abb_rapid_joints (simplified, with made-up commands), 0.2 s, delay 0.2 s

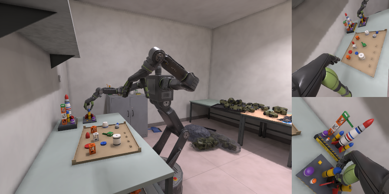R joints 60 45 -55 71 51 -56 11, 653 -350 123, 8 -13 -99, 99 15 6, 16, tips 13 30 124, 24 60 126, 6 61 125, -10 43 56, -22 41 51. L joints 104 80 -75 73 111 -90 -41, 441 501 365, 1 -1 -100, -76 65 -1, 96, tips 15 12 123, 21 -106 124, 4 -106 125, -13 -107 122, -28 -104 102. Torso joints 443. Base. Camera 686 1138 459, -42 -90 -15, -91 42 0
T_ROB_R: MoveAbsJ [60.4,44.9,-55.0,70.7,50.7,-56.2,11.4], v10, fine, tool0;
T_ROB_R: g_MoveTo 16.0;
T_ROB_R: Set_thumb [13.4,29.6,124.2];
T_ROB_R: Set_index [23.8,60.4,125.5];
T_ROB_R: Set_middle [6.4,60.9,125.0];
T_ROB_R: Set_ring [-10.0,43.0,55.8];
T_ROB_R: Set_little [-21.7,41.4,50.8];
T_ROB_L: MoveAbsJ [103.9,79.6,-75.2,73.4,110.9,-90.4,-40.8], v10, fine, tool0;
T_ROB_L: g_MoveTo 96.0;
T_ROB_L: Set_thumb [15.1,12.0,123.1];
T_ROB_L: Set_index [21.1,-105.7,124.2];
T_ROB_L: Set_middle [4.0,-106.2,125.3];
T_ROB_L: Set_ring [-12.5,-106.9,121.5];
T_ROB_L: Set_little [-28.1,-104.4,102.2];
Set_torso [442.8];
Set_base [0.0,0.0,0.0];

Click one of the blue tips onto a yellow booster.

T_ROB_R: MoveAbsJ [60.4,44.8,-55.0,70.8,50.7,-56.3,11.4], v10, fine, tool0;
T_ROB_R: g_MoveTo 1.2;
T_ROB_R: Set_thumb [16.7,46.6,119.2];
T_ROB_R: Set_index [21.8,48.3,120.5];
T_ROB_R: Set_middle [6.4,54.7,122.0];
T_ROB_R: Set_ring [-10.1,43.3,55.6];
T_ROB_R: Set_little [-21.0,40.5,51.5];
T_ROB_L: MoveAbsJ [103.9,79.5,-75.2,73.4,110.9,-90.4,-40.8], v10, fine, tool0;
Set_base [0.0,-0.1,0.0];
